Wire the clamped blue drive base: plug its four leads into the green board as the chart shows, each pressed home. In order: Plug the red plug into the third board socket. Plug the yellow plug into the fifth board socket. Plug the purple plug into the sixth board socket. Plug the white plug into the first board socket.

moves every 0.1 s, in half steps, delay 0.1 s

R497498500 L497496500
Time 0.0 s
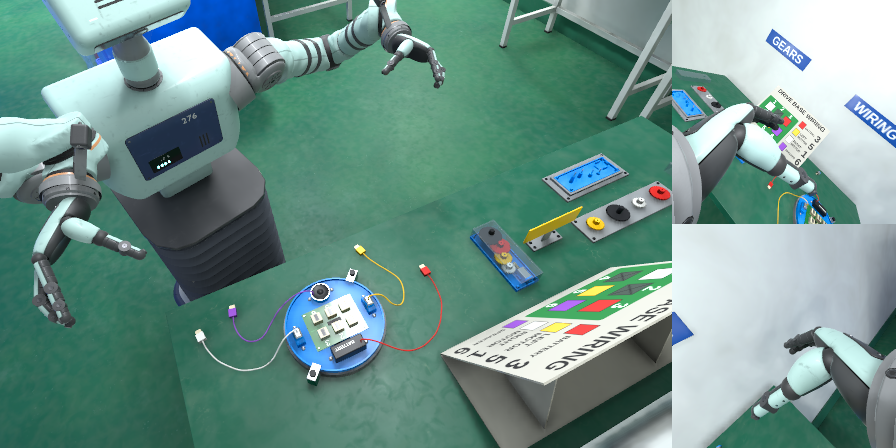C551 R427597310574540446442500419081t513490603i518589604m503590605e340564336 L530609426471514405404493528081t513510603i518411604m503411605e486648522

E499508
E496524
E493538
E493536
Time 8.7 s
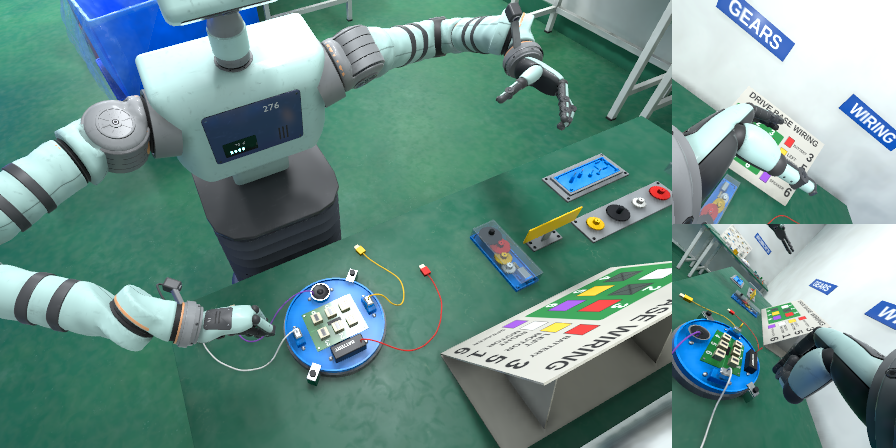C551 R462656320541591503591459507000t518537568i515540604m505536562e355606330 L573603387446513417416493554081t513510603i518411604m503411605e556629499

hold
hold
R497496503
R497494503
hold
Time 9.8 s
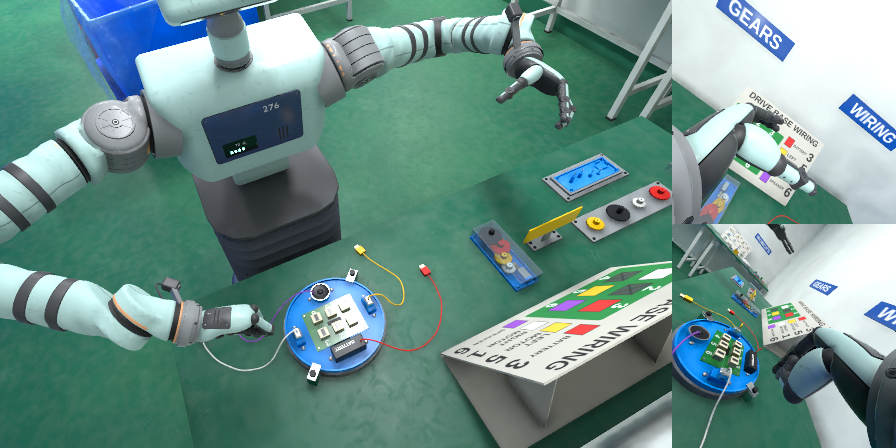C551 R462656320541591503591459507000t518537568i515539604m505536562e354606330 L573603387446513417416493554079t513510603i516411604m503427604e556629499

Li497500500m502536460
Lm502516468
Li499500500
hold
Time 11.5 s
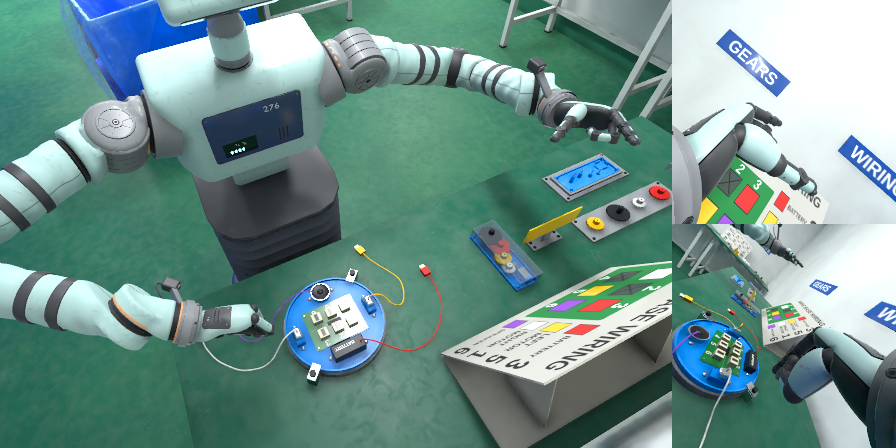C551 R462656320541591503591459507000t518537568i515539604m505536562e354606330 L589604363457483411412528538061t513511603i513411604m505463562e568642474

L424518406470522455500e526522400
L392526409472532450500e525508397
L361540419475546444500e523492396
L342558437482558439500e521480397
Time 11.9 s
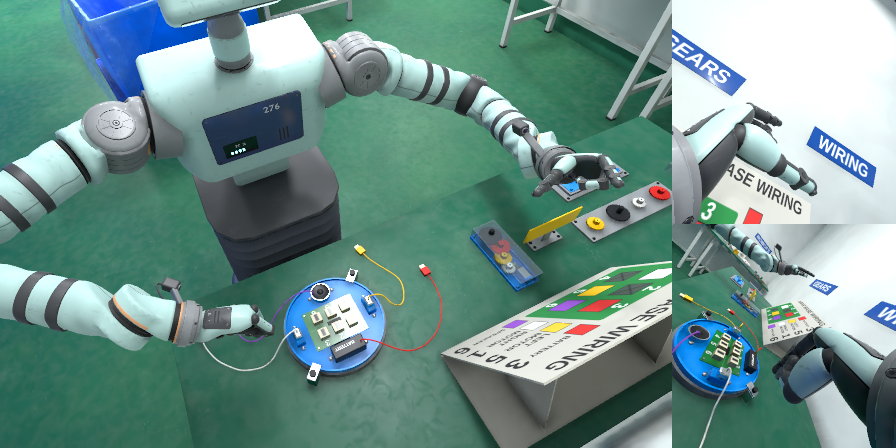C551 R462656319541591503591459507000t518537568i515539604m505536562e354606330 L570609343435482426436564542061t513511603i513411604m505463562e573645452

L337578456491566434500e520470399
L348598481500572432500e515460404
L374614506510576430500e512452411
L406622527521576430500
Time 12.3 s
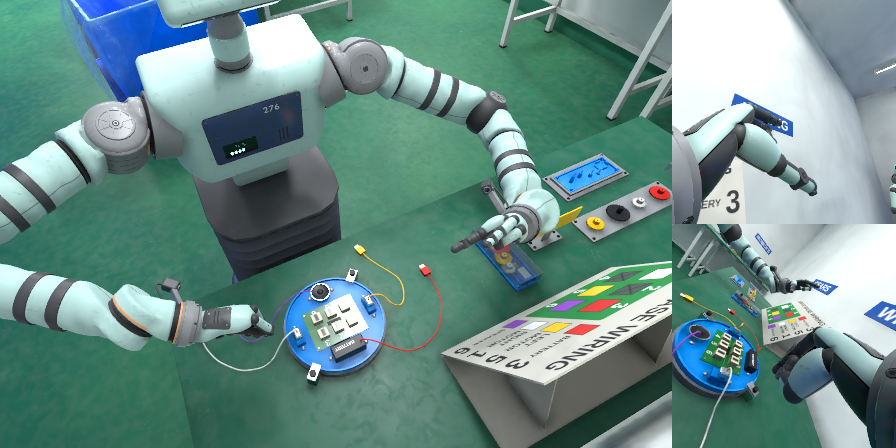C551 R462656319541591503591459507000t518537568i515539604m505536562e354606330 L535630337407518468498584554061t513511603i513411604m505463562e575638432

L445620543530570430500
L483606552535564433500
L515590553540554437500
L537570550541544440500
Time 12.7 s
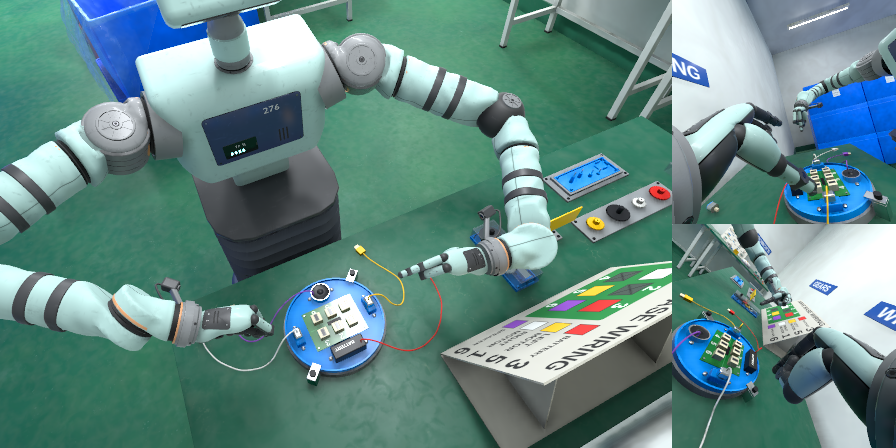C551 R462656319541591503591459507000t518537568i515539604m505536562e354606330 L526658348425562523563556554061t513511603i513411604m505463562e576628418

L547548546538534445500e494446455
L551530539534526454500e493452462
L548516531528518462500
L536508523520512472500
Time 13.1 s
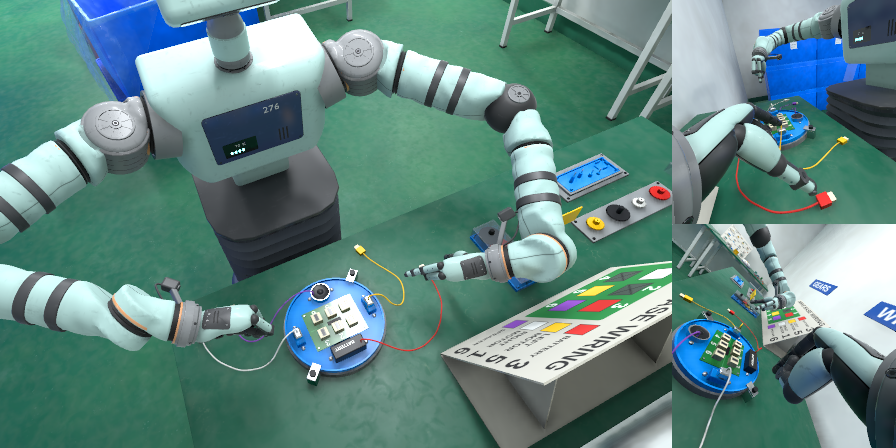C551 R462656320541591503591459507000t518537568i515539604m505536562e354606330 L538668358459573555587514547061t513511603i513411604m505463562e575618411

L522502514513508482500
L510498507
hold
hold
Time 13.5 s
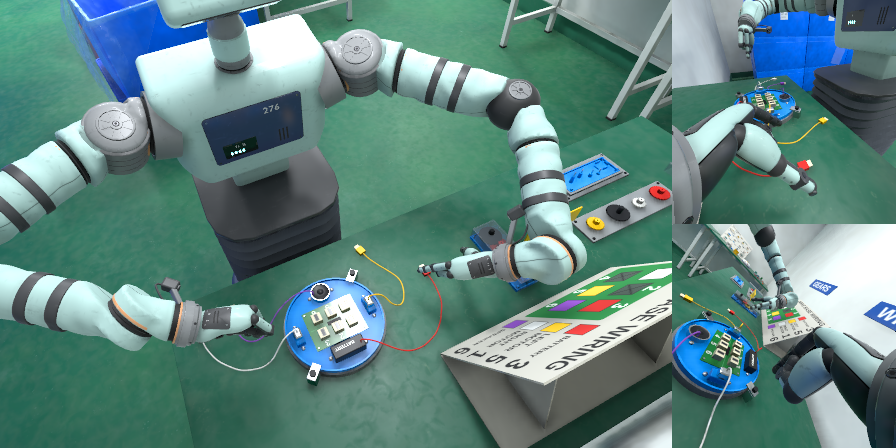C551 R462656320541591503591459507000t518537568i515539604m505536562e354606330 L543669360470572563590500543061t513511603i513411604m505463562e575616410

hold
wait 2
L496494505
hold
hold
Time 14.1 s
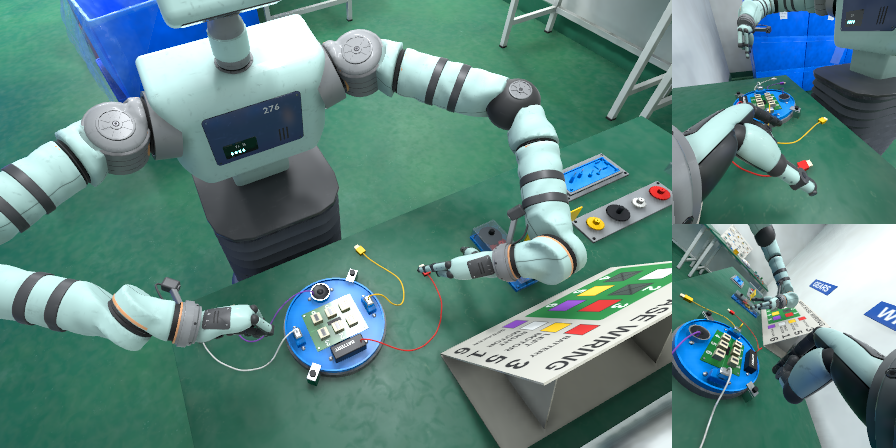C551 R462656320541591503591459507000t518537568i515539604m505536562e354606330 L542669361470572563590500543061t513511603i513411604m505463562e575616410

hold
L499500502t500497501i500503501
L499504502t500491501i500509501
L499508502t500489501i500511501
L499512502t500488500i500512500
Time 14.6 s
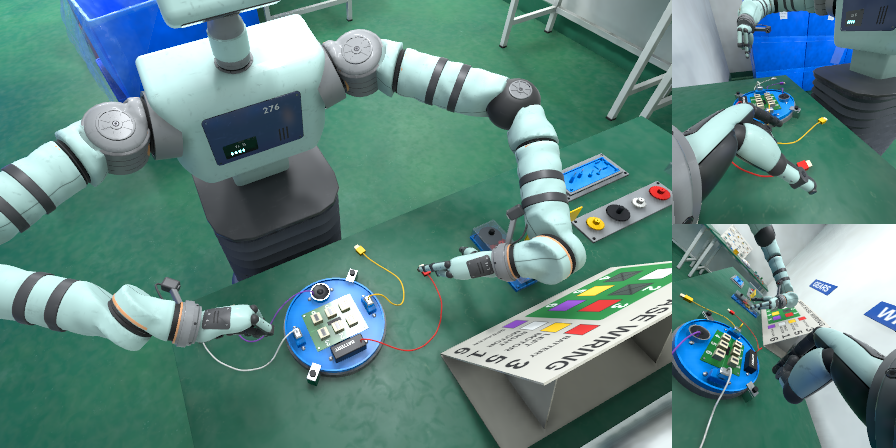C551 R462656320541591503591459507000t518537568i515539604m505536562e354606330 L543670361470572563590500543052t513505605i513418605m505463562e575617410

L499516502t500489500i500512500
L499518502t500488500i500513500
L499518502t500486500i500513500
L499520502t500488500i500507500
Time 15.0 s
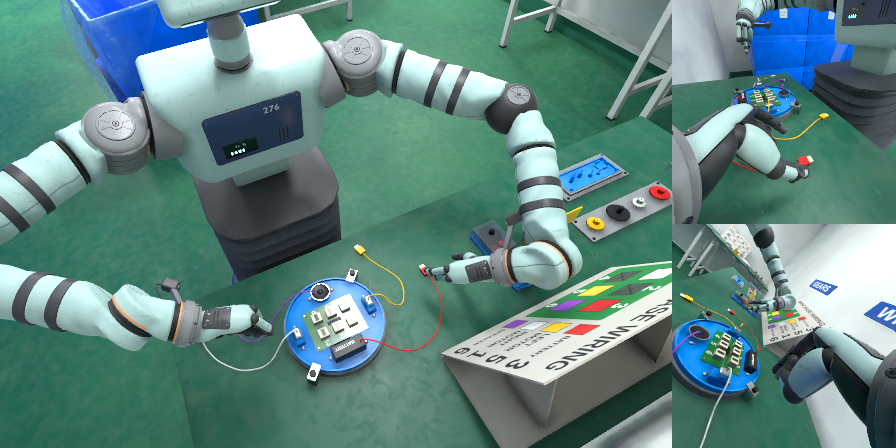C551 R462656320541591503591459507000t518537568i515539604m505536562e354606330 L543674360470572563590500543030t513491605i513433605m505463562e574619409

L498520504i500505500
L498520504t500500499i500504500
L499520502t501488497i502517496m500500498
L499520502t500499500i500502500m499500500
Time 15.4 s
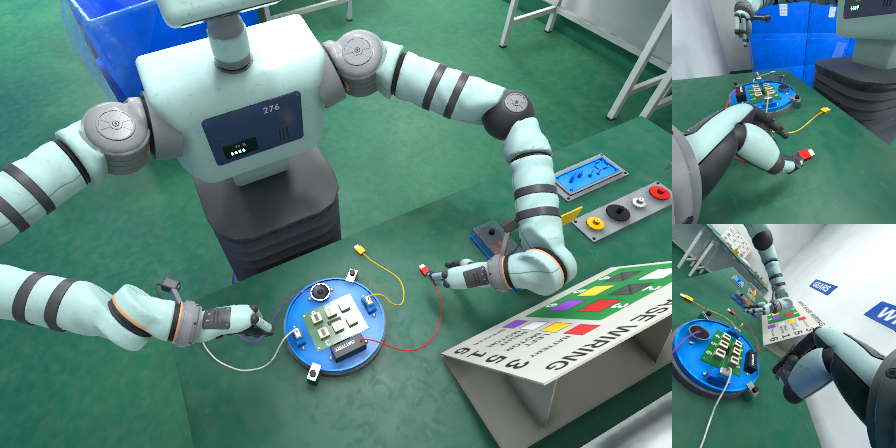C551 R462656320541591503591459507000t518537568i515539604m505536562e354606330 L543679361470572563590500543018t513482604i513440605m505463562e573622408

L499516502t501488498i501510498m500500499
L499512502499500497500t499504501i498492502m500500501
L501508503i499494501
L499504502
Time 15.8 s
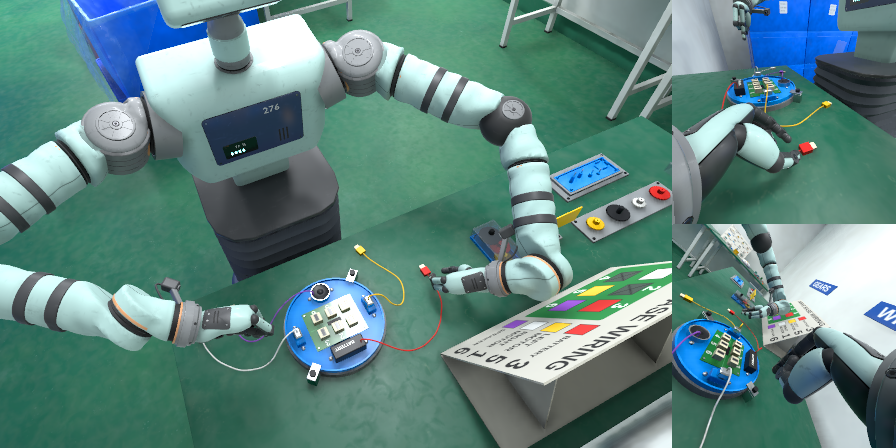C551 R462656319541591503591459507000t518537568i515539604m505536562e354606330 L543683361470572563590500543009t513476603i513446605m505463562e572624407

hold
L499498502
hold
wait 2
L495498506
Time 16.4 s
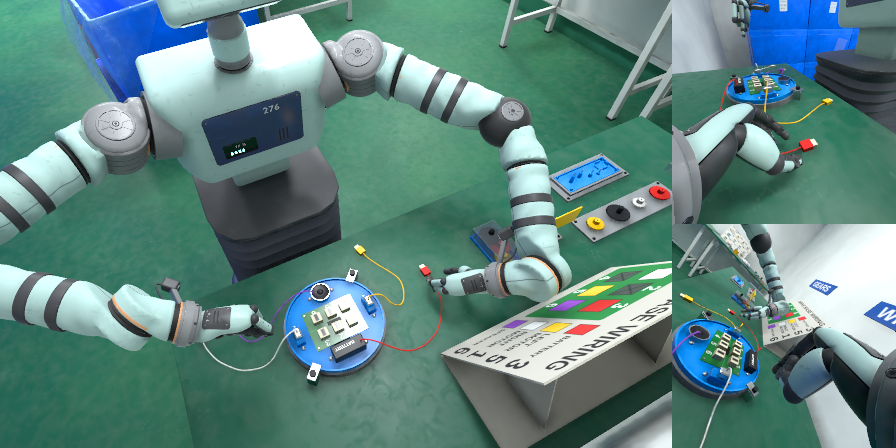C551 R462656320541591503591459507000t518537568i515539604m505536562e354606330 L543684361471572563590499543016t512481604i513441605m505463562e572624407

L491500509
L493500510
L493500510500498500500
L491500509
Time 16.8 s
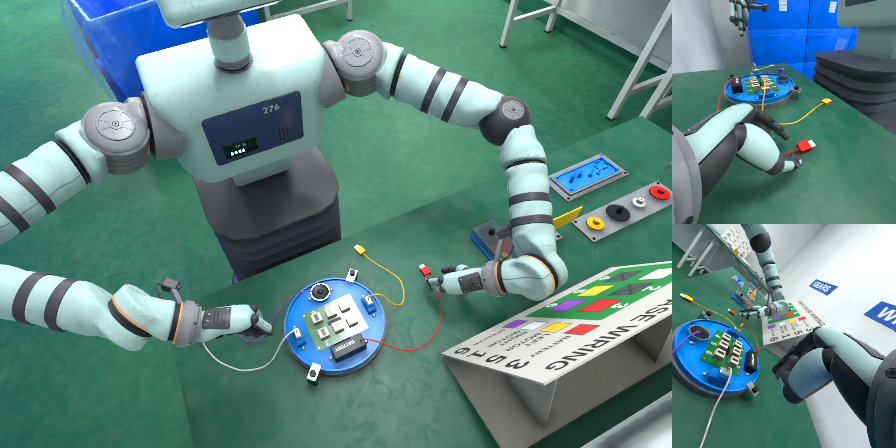C551 R462656320541591503591459507000t518537568i515539604m505536562e354606330 L542685362471572563590499543016t512481604i513441605m505463562e573624408

L491502511
L493502510
L493500510
L493500510
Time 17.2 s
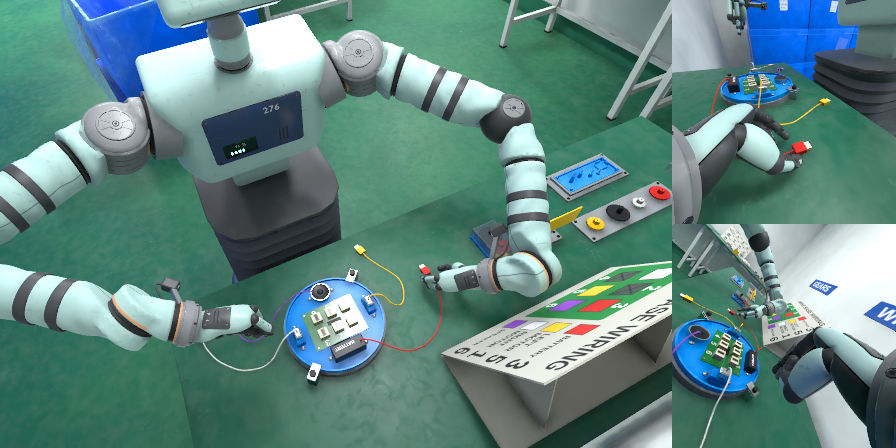C551 R462656320541591503591459507000t518537568i515539604m505536562e354606330 L540686364470572562590499544016t512481604i513441605m505463562e574624411

L493500510
L491500511
L491502509
L492502507
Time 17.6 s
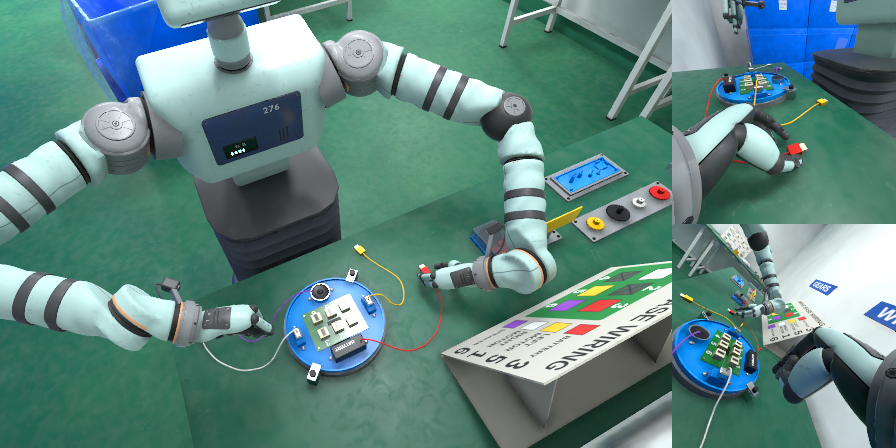C551 R462656320541591503591459507000t518537568i515539604m505536562e354606330 L538686366470572562590499544016t512481604i513441605m505463562e574625412

L495504506
L498506504
L499508502
L499508502
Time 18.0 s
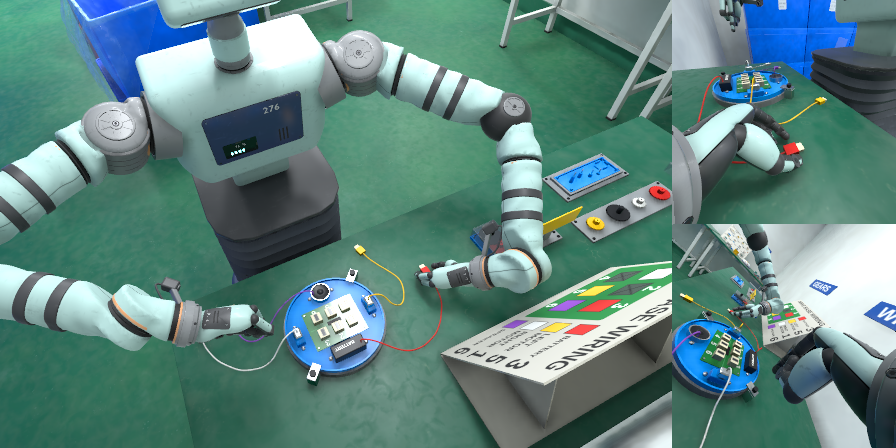C551 R462656320541591503591459507000t518537568i515539604m505536562e354606330 L538688366470572562590499544016t512481604i513441605m505463562e574625413

L499506502
L499508502
L499496502
L500496504
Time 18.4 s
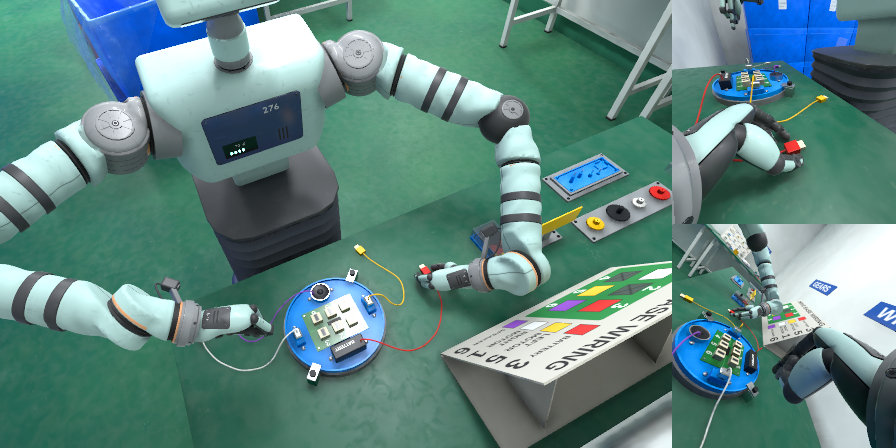C551 R462656320541591503591459507000t518537568i515539604m505536562e354606330 L538689366470572562590500544016t514481604i514441605m505463562e574626412

Li499499500
hold
hold
hold
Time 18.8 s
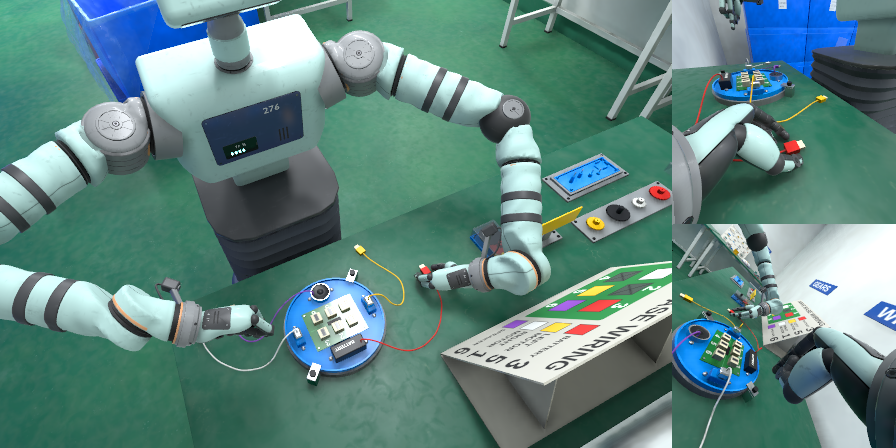C551 R462656320541591503591459507000t518537568i515539604m505536562e354606330 L538689366470572562590500544016t513481604i513440605m505463562e574626412

Lt500496500i500505500
L498500504501500503500
Lt500496500
Lt499496500i500505500
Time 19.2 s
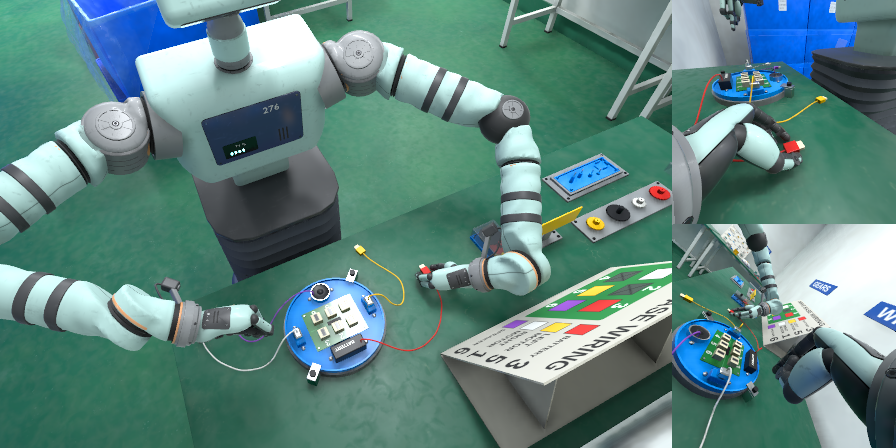C551 R462656320541591503591459507000t518537568i515539604m505536562e354606330 L538689366469572563590500544011t513478604i513444605m505463562e574626412

Li500505500
Lt499497500i500505500
Lt499496500i500506500
Li500506500
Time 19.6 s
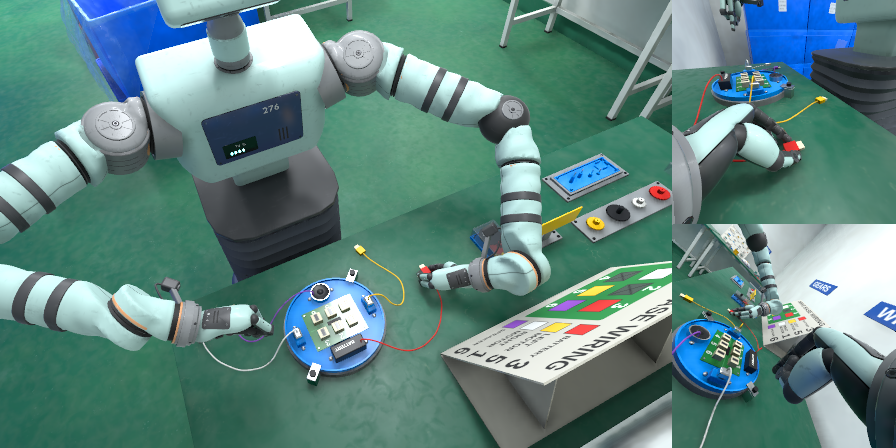C551 R462656320541591503591459507000t518537568i515539604m505536562e354606330 L538689366469571563590501544006t513475605i513448606m505463562e574626412

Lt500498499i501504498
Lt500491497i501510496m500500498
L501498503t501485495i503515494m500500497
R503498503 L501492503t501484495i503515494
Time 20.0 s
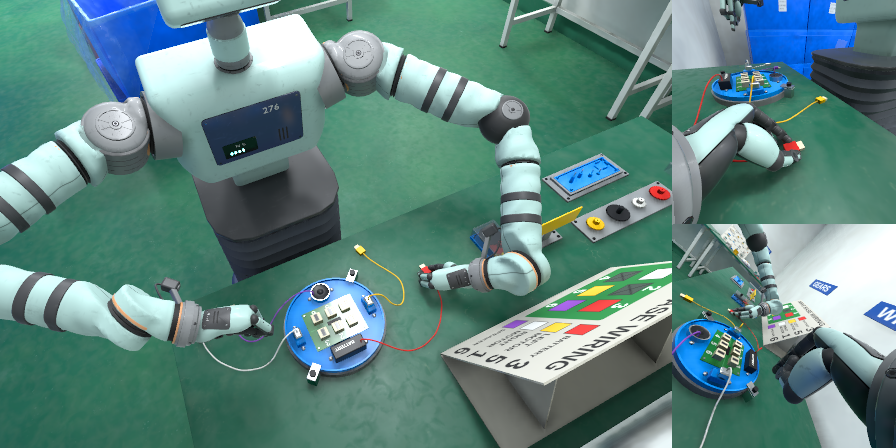C551 R462656319541591503591459507000t518537568i515539604m505536562e354606330 L538689366469571563590500544005t514474604i513451605m505463561e574626412

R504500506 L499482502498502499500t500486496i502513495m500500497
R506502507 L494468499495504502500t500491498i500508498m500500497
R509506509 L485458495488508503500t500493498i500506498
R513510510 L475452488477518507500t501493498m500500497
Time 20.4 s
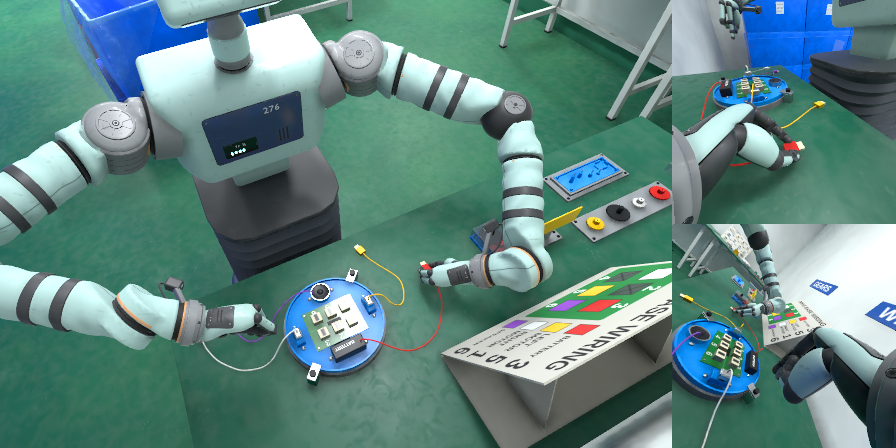C551 R463657321541591503591459507000t518537568i515539604m505536562e356606329 L536683366471574560591503540005t513474604i513450606m505463557e575623413

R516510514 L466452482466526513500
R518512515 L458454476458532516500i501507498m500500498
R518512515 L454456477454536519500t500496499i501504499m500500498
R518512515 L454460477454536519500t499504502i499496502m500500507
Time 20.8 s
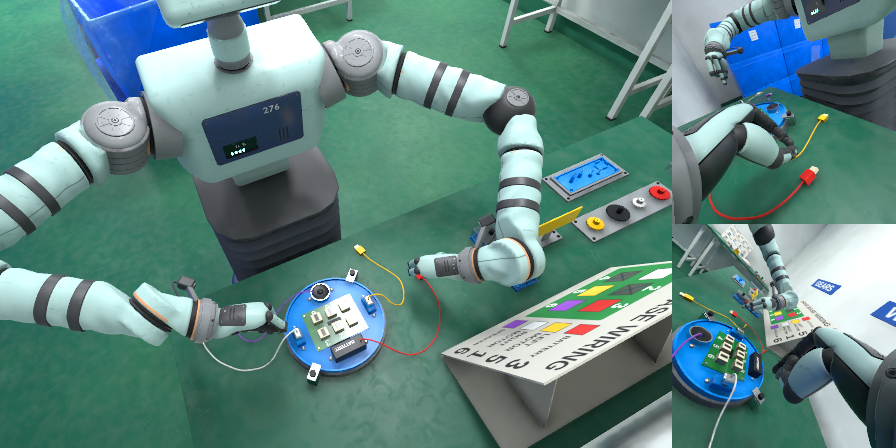C551 R467660323541591503591459507000t518537568i515539604m505536562e360605326 L528674360474587542596523514000t514468603i514457603m505463555e574621411

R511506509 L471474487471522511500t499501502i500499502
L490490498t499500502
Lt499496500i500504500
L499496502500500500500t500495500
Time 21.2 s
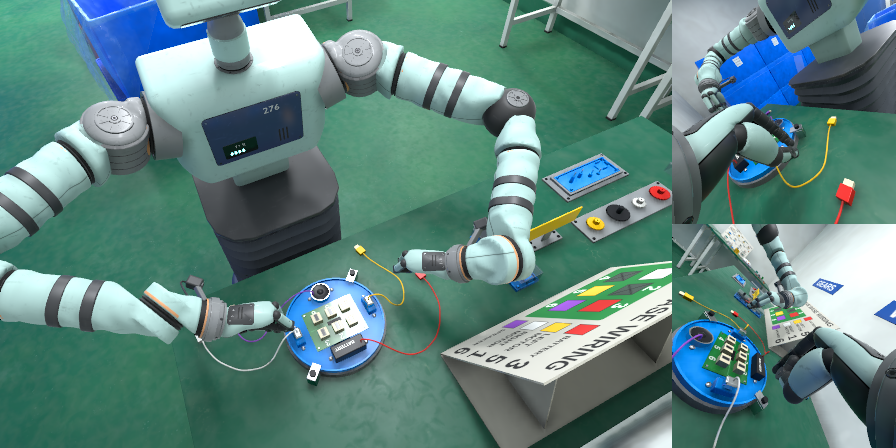C551 R469661324541591503591459507000t518537568i515539604m505536562e362604325 L524671358473591533596528501000t513468605i514456606m505463562e574620409

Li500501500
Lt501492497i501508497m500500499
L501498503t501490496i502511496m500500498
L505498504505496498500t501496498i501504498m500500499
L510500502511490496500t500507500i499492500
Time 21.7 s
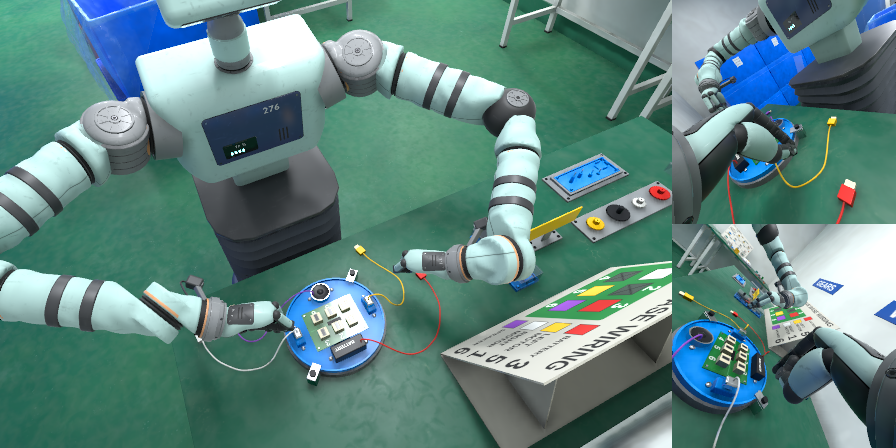C551 R469661324541591503591459507000t518537568i515539604m505536562e362604325 L524671358473590533596528501000t512466604i514458605m505463561e574620409

L519500502518482495500t500515500i498481501m500500502
L529500504526476492500i498484500
L540502505534468489500i499489500
L545504503539464487500
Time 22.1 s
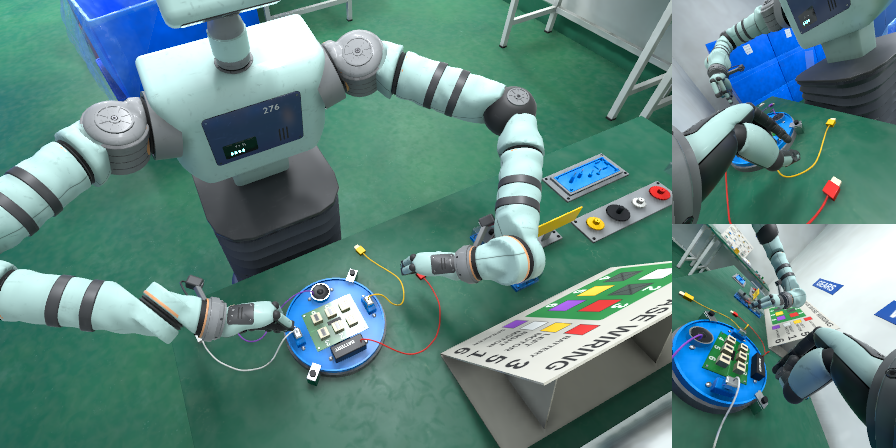C551 R469661324541591503591459507000t518537568i515539604m505536562e362604325 L529671358472587542596523516010t512477604i513444606m505463562e574620410

L542508504536466488500
L535512505531470490500
L523522506524478491500
L515530507516486494500
